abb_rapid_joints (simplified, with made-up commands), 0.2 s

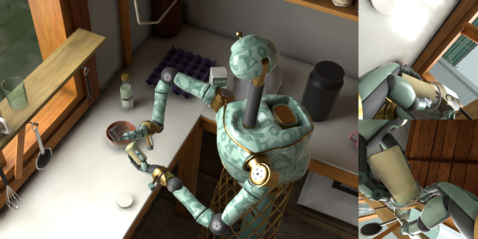R joints 108 47 24 110 -76 91 -62, 478 -166 253, 98 13 12, -17 60 78, 64, tips 13 1 105, 18 77 106, 4 78 106. L joints 46 17 116 97 29 13 19, 456 -119 211, 39 -70 60, -29 52 80, 41, tips 13 -15 104, 18 -64 105, 3 -73 105. Torso joints 770. Camera 678 933 1609, -24 -62 -75, -95 32 3
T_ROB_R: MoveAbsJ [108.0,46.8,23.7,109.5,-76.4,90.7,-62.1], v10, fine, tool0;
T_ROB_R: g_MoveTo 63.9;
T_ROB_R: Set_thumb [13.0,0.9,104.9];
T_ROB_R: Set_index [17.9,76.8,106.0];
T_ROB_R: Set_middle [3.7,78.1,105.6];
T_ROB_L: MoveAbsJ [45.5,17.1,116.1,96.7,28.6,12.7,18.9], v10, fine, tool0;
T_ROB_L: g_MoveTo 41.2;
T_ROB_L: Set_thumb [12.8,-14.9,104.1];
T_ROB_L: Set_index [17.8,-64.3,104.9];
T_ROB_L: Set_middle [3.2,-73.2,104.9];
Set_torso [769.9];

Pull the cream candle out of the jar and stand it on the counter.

T_ROB_R: MoveAbsJ [111.8,49.0,22.2,107.3,-77.0,88.0,-56.4], v150, fine, tool0;
T_ROB_R: g_MoveTo 49.0;
T_ROB_R: Set_thumb [14.9,41.8,97.9];
T_ROB_R: Set_index [17.0,53.8,104.9];
T_ROB_R: Set_middle [3.9,66.6,104.7];
T_ROB_L: MoveAbsJ [45.5,17.0,116.2,96.8,28.6,12.8,18.9], v10, fine, tool0;
T_ROB_L: g_MoveTo 23.3;
T_ROB_L: Set_thumb [13.8,-23.9,103.1];
T_ROB_L: Set_index [17.9,-57.3,103.9];
T_ROB_L: Set_middle [3.2,-69.0,104.9];
